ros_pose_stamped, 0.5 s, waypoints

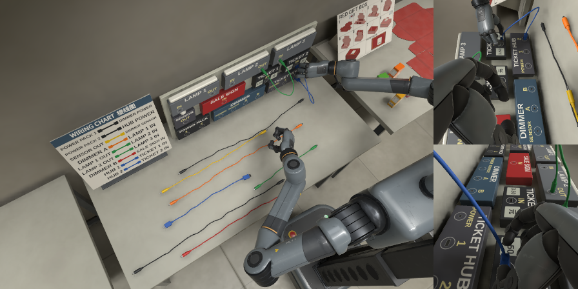R 746 -128 148, 81 14 -57, -1 97 23, 15, tips 17 25 107, 26 68 109, 6 44 75, -13 40 66. L 492 176 166, 74 26 -62, -48 85 -22, 14, tips 18 -25 107, 26 -68 109, 6 -44 75, -13 -40 66. Base. Camera 95 638 1279, 38 -19 -90, -45 -89 0
right_pose: {position: {x: 0.7461, y: -0.1283, z: 0.1480}, orientation: {x: 0.050, y: 0.884, z: 0.103, w: 0.454}}
right_gripper: {position: 0.0147}
right_thumb: {thumb_x: 0.0172, thumb_y: 0.0249, thumb_z: 0.1074}
right_index: {index_x: 0.0259, index_y: 0.0681, index_z: 0.1094}
right_middle: {middle_x: 0.0056, middle_y: 0.0441, middle_z: 0.0749}
right_ring: {ring_x: -0.0131, ring_y: 0.0403, ring_z: 0.0664}
left_pose: {position: {x: 0.4919, y: 0.1755, z: 0.1664}, orientation: {x: -0.273, y: 0.857, z: 0.012, w: 0.438}}
left_gripper: {position: 0.0139}
left_thumb: {thumb_x: 0.0175, thumb_y: -0.0252, thumb_z: 0.1073}
left_index: {index_x: 0.0258, index_y: -0.0676, index_z: 0.1092}
left_middle: {middle_x: 0.0056, middle_y: -0.0436, middle_z: 0.0748}
left_ring: {ring_x: -0.0131, ring_y: -0.0405, ring_z: 0.0665}
base: {forward: 0.0000, left: 0.0000, turn_left: 0.000}

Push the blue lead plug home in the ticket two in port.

right_pose: {position: {x: 0.7465, y: -0.1281, z: 0.1482}, orientation: {x: 0.049, y: 0.884, z: 0.103, w: 0.454}}
right_gripper: {position: 0.0058}
right_thumb: {thumb_x: 0.0172, thumb_y: 0.0299, thumb_z: 0.1074}
right_index: {index_x: 0.0250, index_y: 0.0599, index_z: 0.1087}
right_middle: {middle_x: 0.0056, middle_y: 0.0441, middle_z: 0.0750}
right_ring: {ring_x: -0.0132, ring_y: 0.0403, ring_z: 0.0665}
left_gripper: {position: 0.0143}
left_thumb: {thumb_x: 0.0176, thumb_y: -0.0251, thumb_z: 0.1073}
left_index: {index_x: 0.0262, index_y: -0.0683, index_z: 0.1093}
left_middle: {middle_x: 0.0056, middle_y: -0.0436, middle_z: 0.0743}
left_ring: {ring_x: -0.0132, ring_y: -0.0405, ring_z: 0.0665}
